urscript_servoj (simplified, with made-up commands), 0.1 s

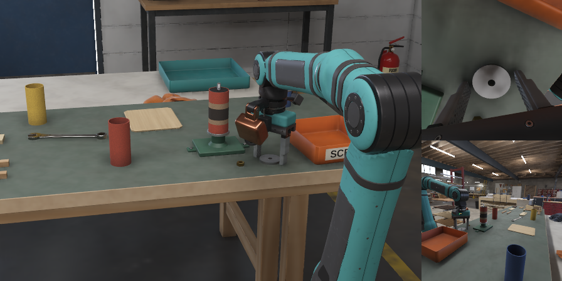R joints -12 -20 123 0 77 -128, 439 78 914, 0 0 -100, -64 -77 0, 66. Camera -1025 277 1537, 93 -3 -37, -3 -100 1
servoj([-0.2030, -0.3479, 2.1405, -0.0006, 1.3476, -2.2410])
rq_move(102)

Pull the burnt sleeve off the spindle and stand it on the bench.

servoj([-0.2035, -0.3472, 2.1161, -0.0004, 1.3723, -2.2319])
